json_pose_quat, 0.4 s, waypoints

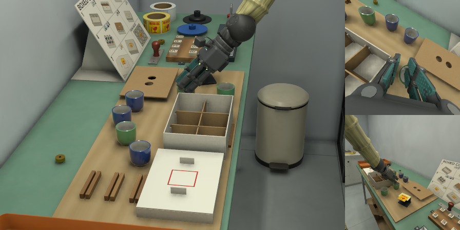R 715 -53 889, 59 38 -71, 54 -84 0, 22. Base. Camera 75 1362 1614, 39 -79 -47, -91 -42 -3
{"arm": {"position": [0.715, -0.053, 0.889], "rotation": [0.105, -0.888, -0.263, -0.363], "gripper": 0.022}, "base": [0.000, 0.000, 0.000]}

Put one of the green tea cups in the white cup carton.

{"arm": {"position": [0.717, -0.052, 0.878], "rotation": [0.106, -0.888, -0.263, -0.364]}}
